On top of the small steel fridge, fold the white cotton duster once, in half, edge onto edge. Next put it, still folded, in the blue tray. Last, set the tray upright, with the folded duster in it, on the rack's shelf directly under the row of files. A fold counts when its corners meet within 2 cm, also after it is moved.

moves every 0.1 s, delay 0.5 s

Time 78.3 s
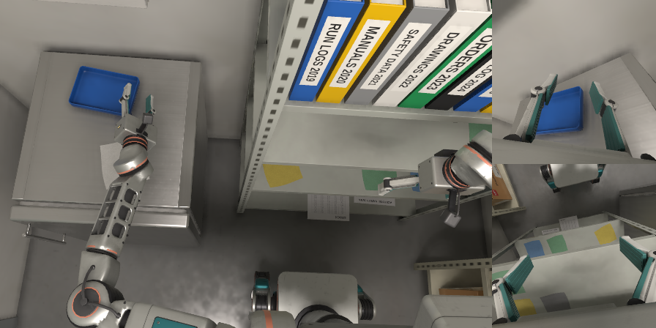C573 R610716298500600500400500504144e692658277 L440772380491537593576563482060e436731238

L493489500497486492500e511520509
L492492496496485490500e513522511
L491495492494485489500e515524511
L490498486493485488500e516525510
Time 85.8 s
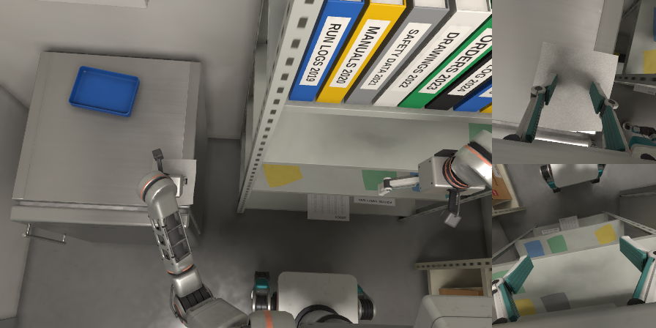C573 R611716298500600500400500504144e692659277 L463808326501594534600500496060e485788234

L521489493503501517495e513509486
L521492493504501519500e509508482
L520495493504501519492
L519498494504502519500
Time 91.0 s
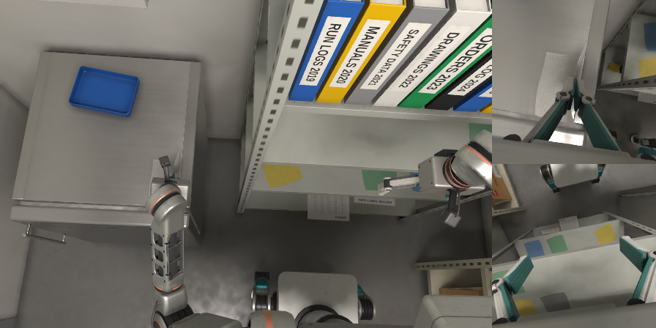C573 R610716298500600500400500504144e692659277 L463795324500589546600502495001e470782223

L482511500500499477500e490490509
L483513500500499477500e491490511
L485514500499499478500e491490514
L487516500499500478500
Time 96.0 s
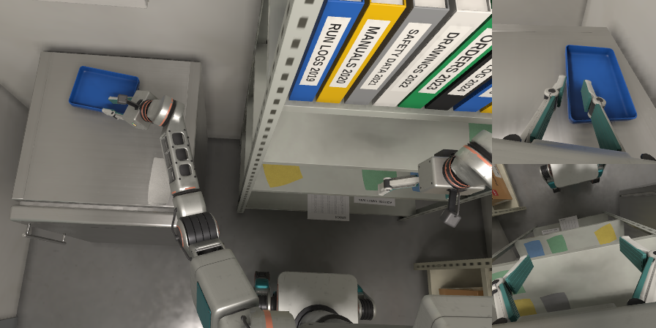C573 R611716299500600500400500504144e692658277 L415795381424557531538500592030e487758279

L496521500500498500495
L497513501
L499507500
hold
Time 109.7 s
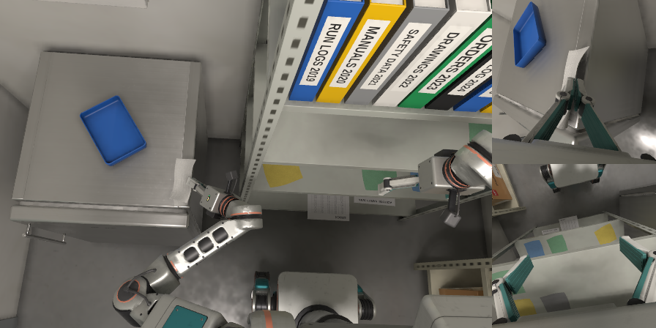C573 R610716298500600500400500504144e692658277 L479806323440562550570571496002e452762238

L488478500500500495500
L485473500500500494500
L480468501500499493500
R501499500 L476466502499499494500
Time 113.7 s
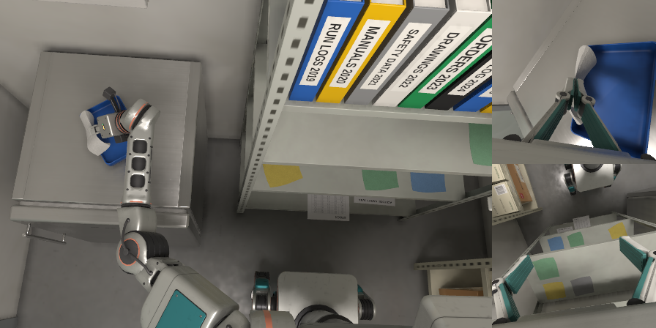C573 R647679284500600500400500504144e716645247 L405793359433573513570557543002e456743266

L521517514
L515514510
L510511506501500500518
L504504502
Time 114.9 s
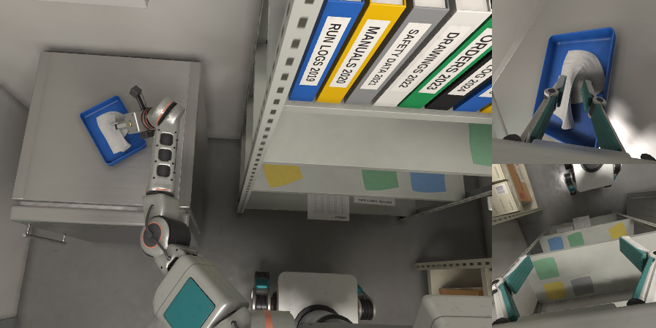C573 R647679284500600500400500504144e716645247 L420803367432572513570557543030e468747275

L509478506506501496500
L507485505510501493500
L504491504514501490500
L504496503515502488500
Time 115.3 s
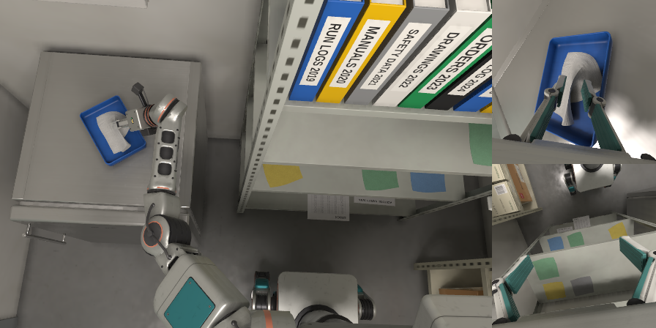C573 R647679284500600500400500504144e716645247 L422798369432572514570557543030e469746276

L504498503516503488500
L505501503516503488500
L505504503516502489500
L504506503516502489500
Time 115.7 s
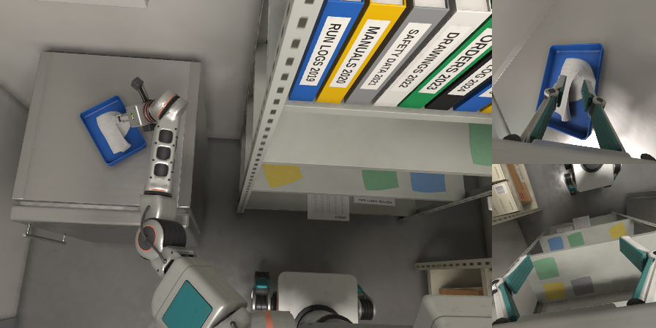C573 R647679284500600500400500504144e716645247 L425792371439576523575546548030e464745272

L504507503516502489500
L504507502515502489500
L504506502512502491500
L502504501508502494500
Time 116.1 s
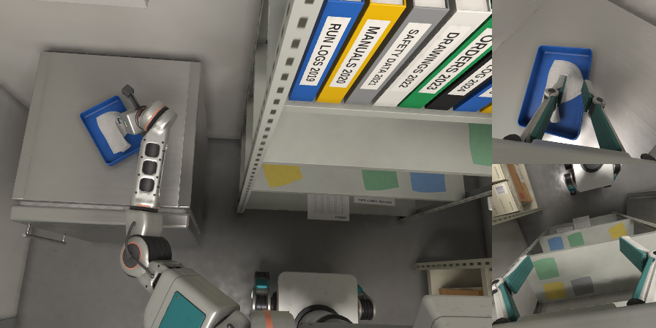C573 R647679284500600500400500504144e716645247 L427792372451578539582525552030e456747262

L501502501
hold
hold
hold
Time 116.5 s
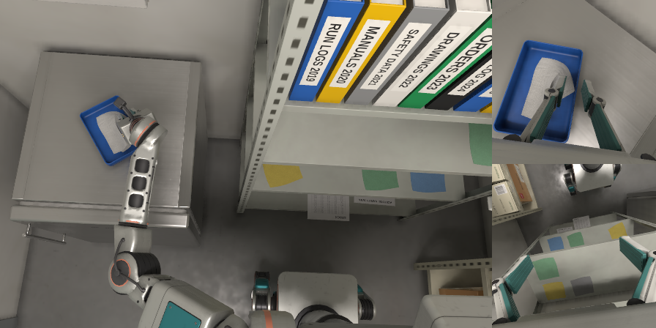C573 R647679284500600500400500504144e716645247 L429795373463575554585504553030e450748253

L499500498496499503500
L499499497492499507500
L500499496488498510500
L500499495486498512500
L499499494485497513500
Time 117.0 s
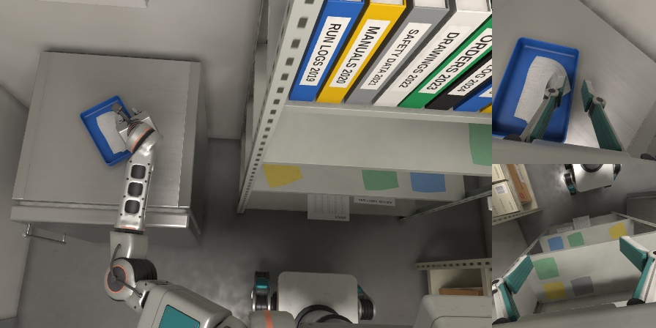C573 R647679284500600500400500504144e716645247 L429795373465574557585500552030e449748251

L499499494484497513503
L499499494484497513500
L499498494484497513500
L499498494485498513500
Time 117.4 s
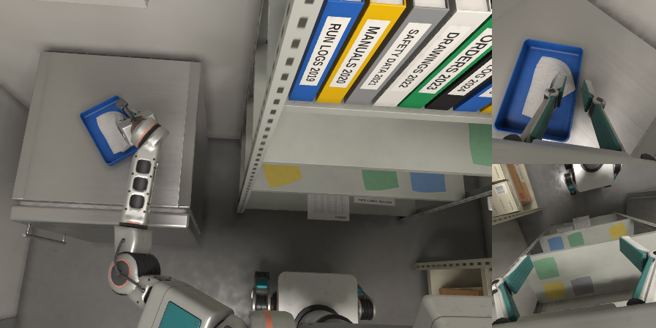C573 R647679284500600500400500504144e716645247 L429795372456576547584515553030e452748257

L499498494485498514500
L499498493485497514500
L499498494485497513500
L499498494486498512500
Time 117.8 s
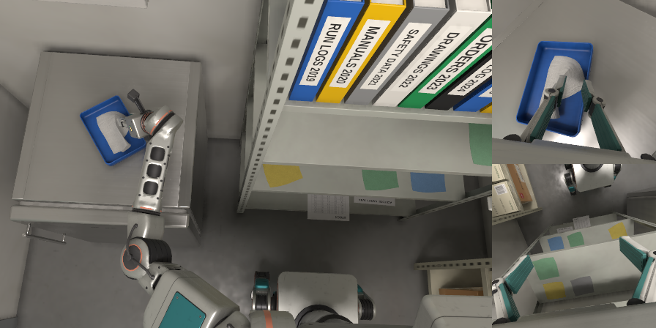C573 R647679284500600500400500504144e716645247 L428795369442575531577539550030e459748265

L500498496488498510500
L500499497492499507500
hold
hold
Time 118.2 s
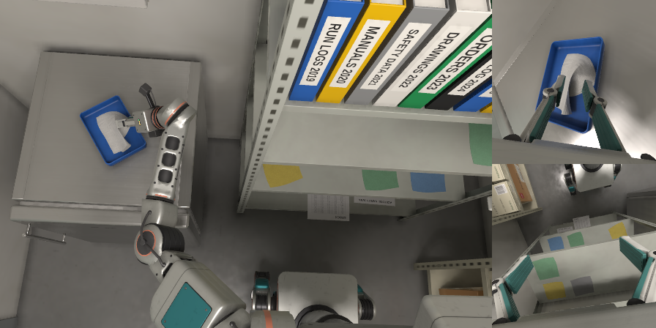C573 R647679284500600500400500504144e716645247 L428794367429568516567560543033e467748273

hold
L491510499
L482519499
L476524499
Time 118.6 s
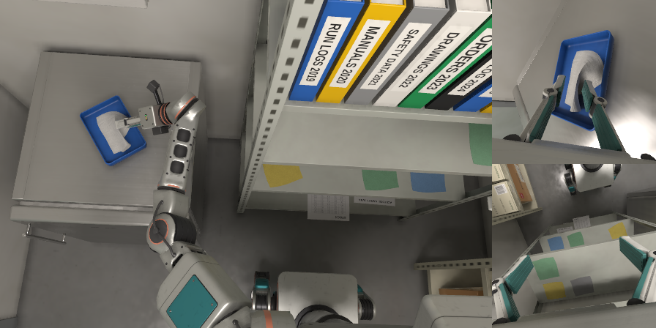C573 R647679284500600500400500504144e716645247 L427793366422562507560571537033e472748277

L477521499500500500497
L483514499
L488509499501500500485
L495507501
L499507502500500500482
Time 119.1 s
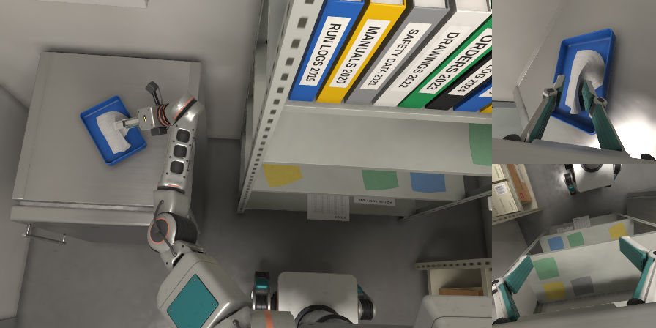C573 R647679284500600500400500504144e716645247 L423798366422562507560571537033e472747278

L503508503
L504508504
hold
hold
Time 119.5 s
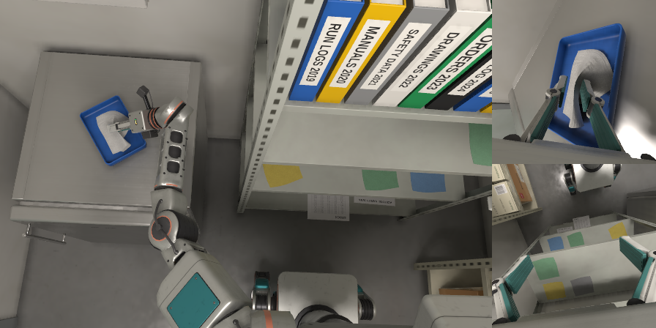C573 R647679284500600500400500504144e716645247 L418802366422562507560571537018e473747278

hold
L501500501
L501498501
L500495500501500499500
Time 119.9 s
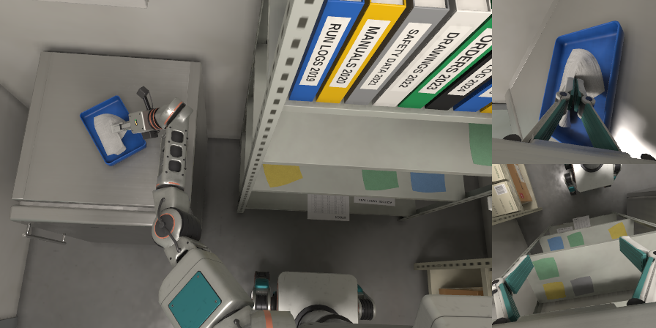C573 R647679284500600500400500504144e716645247 L418805367422562507560571537002e476747280

L499488499501500498500
L497481499502500497500
L496472498502500496500
L494467497503500495500
L488463493503500495500
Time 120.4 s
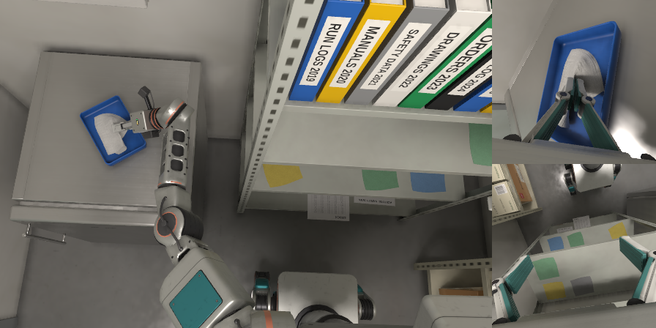C573 R647679284500600500400500504144e716645247 L419805367422562507560571537001e475747280

L482464489503500495500
L473469483503500495500
L467477478503500496500
L461487474503500496500
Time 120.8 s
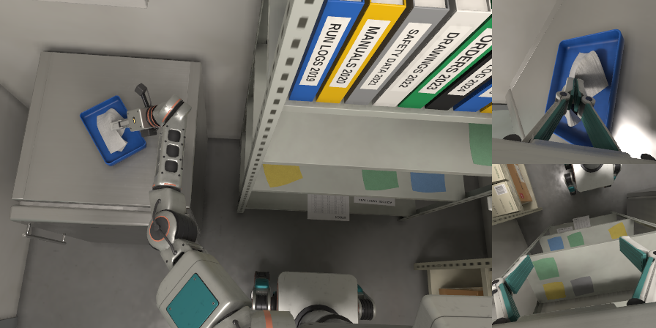C573 R647679284500600500400500504144e716645247 L418798367424565509563568539001e469745277

L459495473502500496500
L461500475502500497500
L468501480
L480501487501500499500
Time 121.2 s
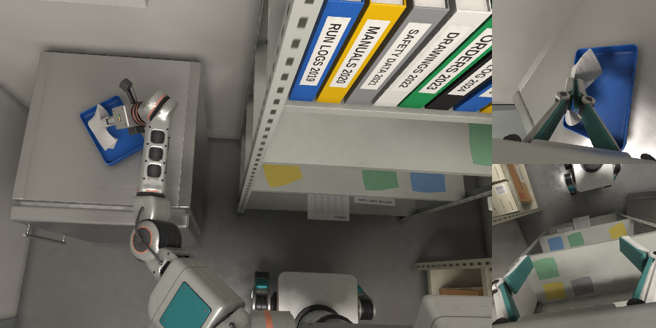C573 R647679284500600500400500504144e716645247 L412786363428569511566563541001e462742272

hold
hold
hold
hold
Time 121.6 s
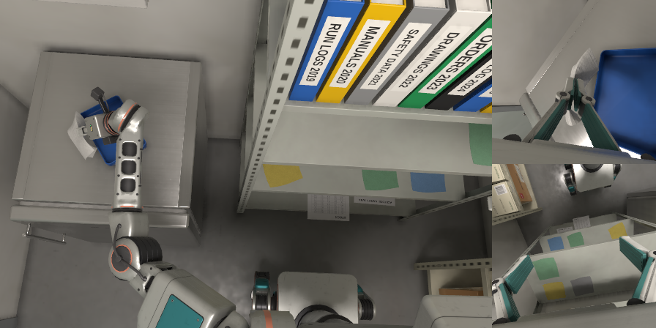C573 R647679284500600500400500504144e716645247 L396783353432572513569558543001e450739260

hold
hold
hold
hold
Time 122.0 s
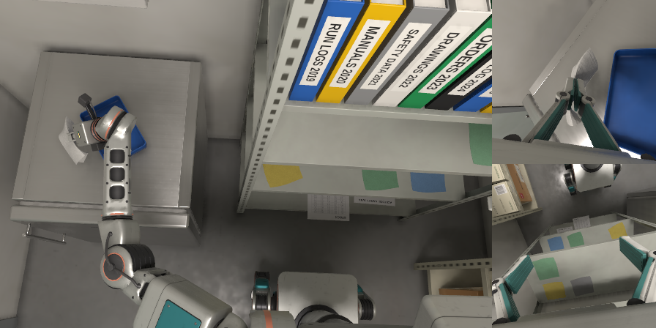C573 R647679284500600500400500504144e716645247 L392784351432572513570557543001e449739259

hold
hold
hold
L500502500
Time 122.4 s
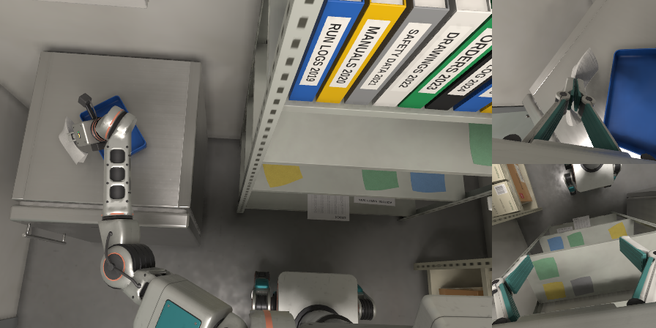C573 R647679284500600500400500504144e716645247 L392783351432572513570558543001e449739259

L502510502
L504519503
L509523506
L513521508
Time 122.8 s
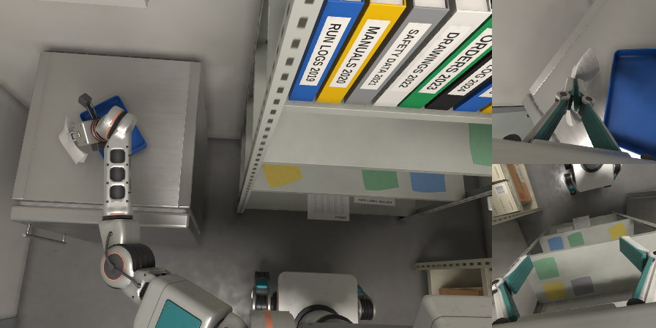C573 R647679284500600500400500504144e716645247 L392783351432572513570558543001e449739259

L518518512
L521517514
L523517516
L525516517
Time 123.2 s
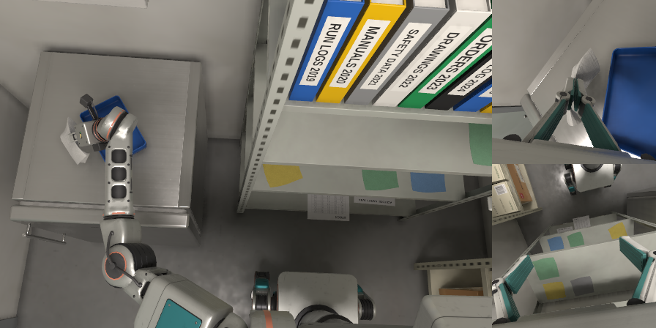C573 R647679284500600500400500504144e716645247 L394788352432572513570557543001e451740260

L526515517
L525513516
L525512516
L524511516
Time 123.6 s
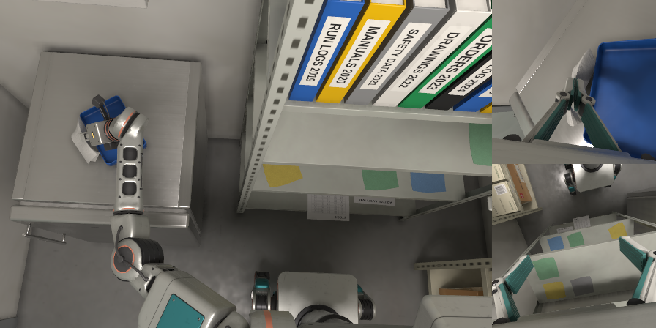C573 R647679284500600500400500504144e716645247 L400795356432572513570558543001e455743264

L522510515
L520509513
L519511512
L516512510500500498518
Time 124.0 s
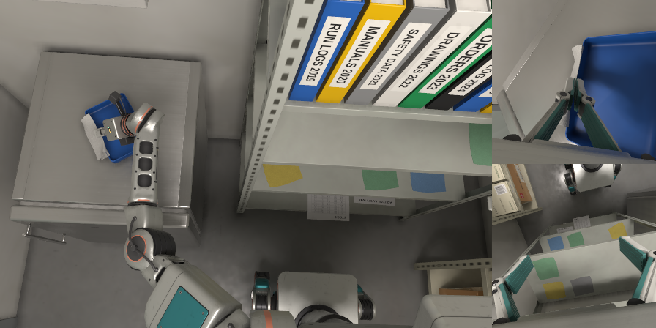C573 R647679284500600500400500504144e716645247 L409800362432572513570558543001e462746270

L510510506
L505507501500500497528
L501506499
L499496499
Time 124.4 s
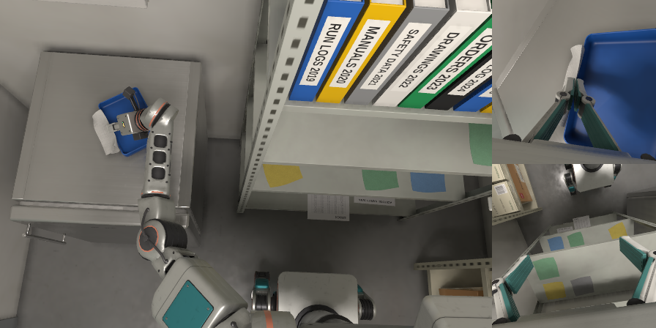C573 R648679284500600500400500504144e716645247 L417801366431571513569558543001e468746275

L504493501501500500500
L507491504
L508486506
L508479506
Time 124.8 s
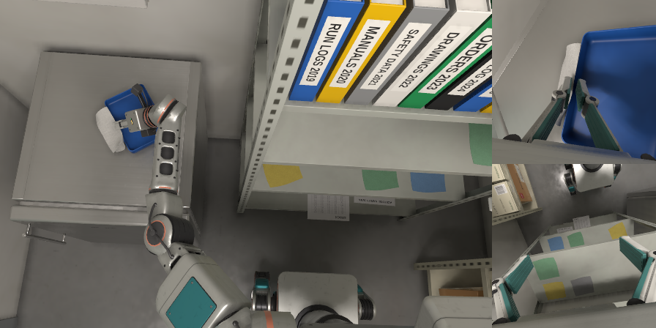C573 R648679284500600500400500504144e716645247 L421804368432572513570558543022e470747276

L509475506503500498500
L509477506506501495500
L507485505510502492500
L505492504514502490500
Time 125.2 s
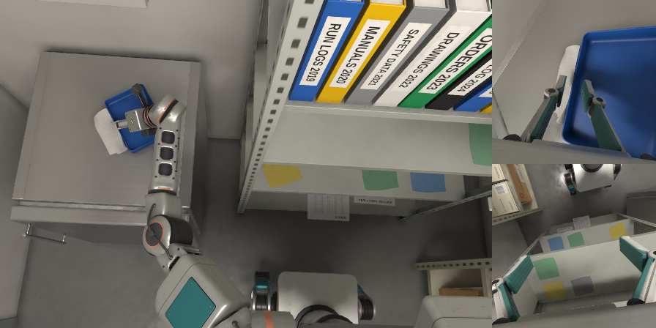C573 R647679284500600500400500504144e716645247 L422801369432572513570557543030e470746276

L504496503516502489500
L504498503516502489500
L505501503516502488500
L505504503516502488500
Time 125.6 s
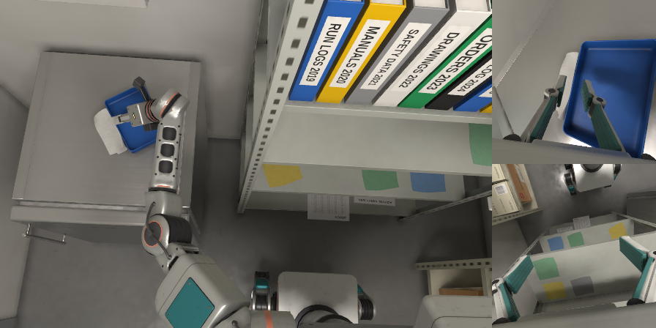C573 R648679284500600500400500504144e716645247 L425793371435574517572553545030e467745275

L504506503516503488500
L504507503516503489500
L505507503515502490500e484501475
L504506502512502491500
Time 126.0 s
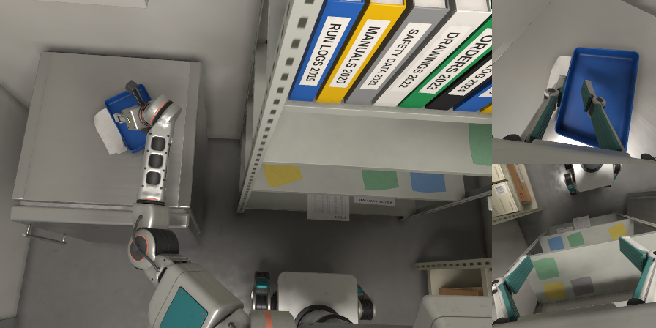C573 R647679284500600500400500504144e716645247 L427791372446578533579533551030e459747265

L502503501508501494500
hold
hold
L500500501
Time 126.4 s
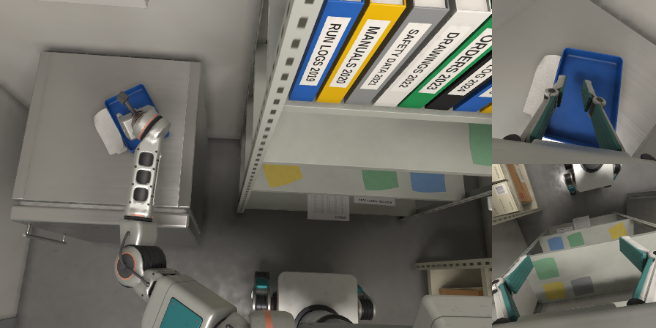C573 R647679284500600500400500504144e716645247 L428793373458577548584513553030e453748258

hold
L502501501
L510501506500501500500
L521502513500502500500
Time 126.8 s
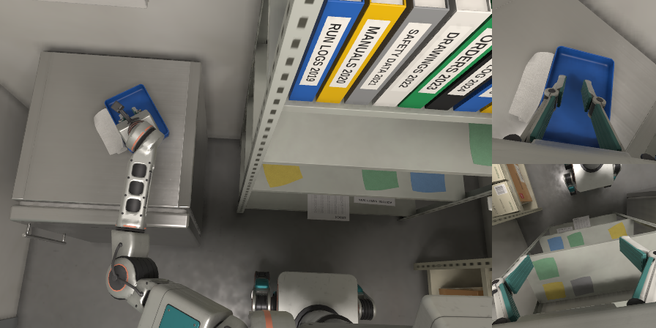C573 R647679284500600500400500504144e716645247 L429795374465574557585500553030e450748252

L531503520500502501500
L536505523500502501500
L535508523500502500500
L528511520500502500500
L517518515
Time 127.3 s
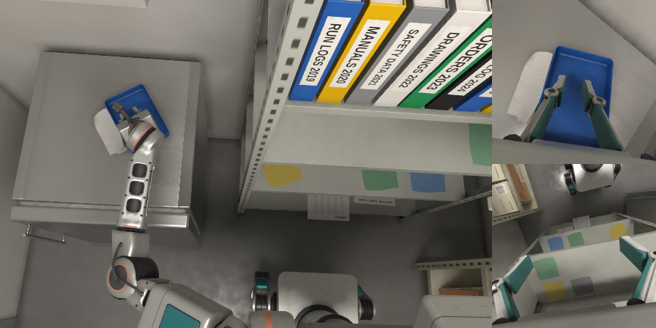C573 R647679284500600500400500504144e716645247 L431795375465574557585499552030e451749254

L507523509
L500523505
L499519503
hold
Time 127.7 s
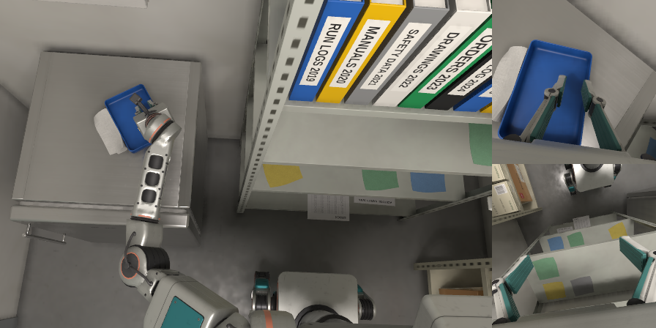C573 R647679284500600500400500504144e716645247 L443797382467574558587500550030e459752261

L500504501
L500501500
L500501500500500500470
hold
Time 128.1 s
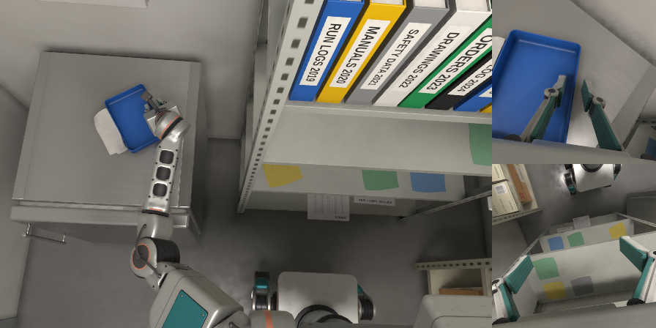C573 R647679284500600500400500504144e716645247 L446804386467574558587500549030e462754263

L500500500
hold
hold
hold
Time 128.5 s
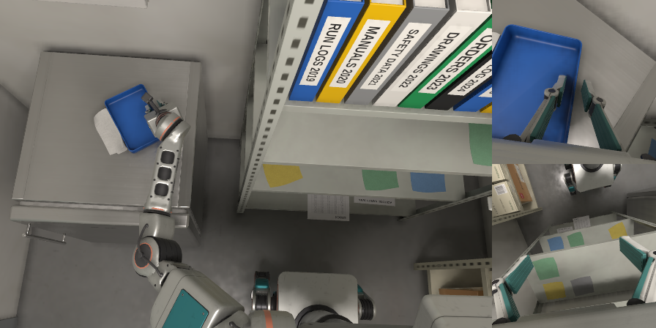C573 R647679284500600500400500504144e716645247 L446807386467574558587500549030e463755264

hold
hold
hold
L503498501500501500500
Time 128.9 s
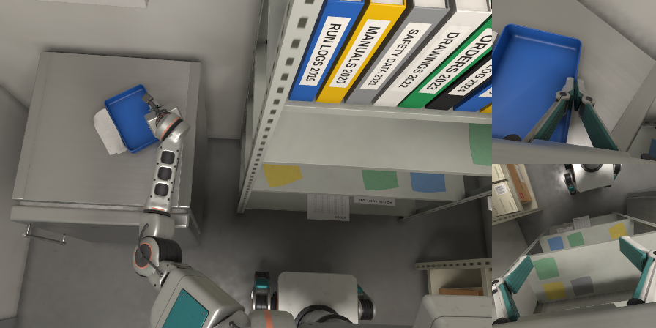C573 R647679284500600500400500504144e716645247 L446807386467574558587500549002e463755264

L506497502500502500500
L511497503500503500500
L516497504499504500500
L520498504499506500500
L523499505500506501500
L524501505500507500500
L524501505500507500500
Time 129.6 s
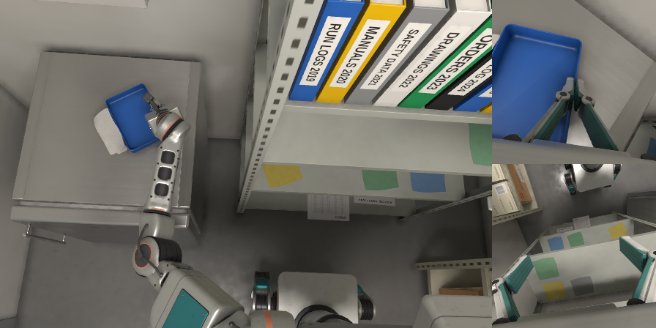C573 R647679284500600500400500504144e716645247 L448806387468574559588500548002e463755264

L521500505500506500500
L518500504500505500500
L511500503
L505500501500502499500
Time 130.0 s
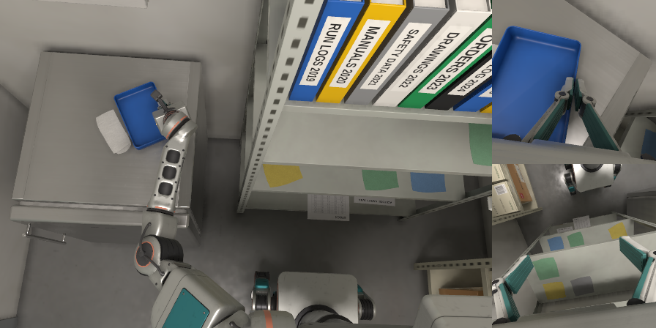C573 R647679284500600500400500504144e716645247 L456806388472574561591501541004e464755265

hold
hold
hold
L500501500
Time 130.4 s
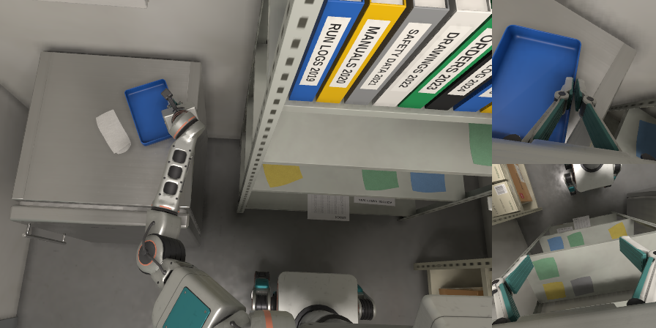C573 R647679284500600500400500504144e716645247 L462806389476574562594501535005e465756265

L500503501500499500520
hold
hold
hold
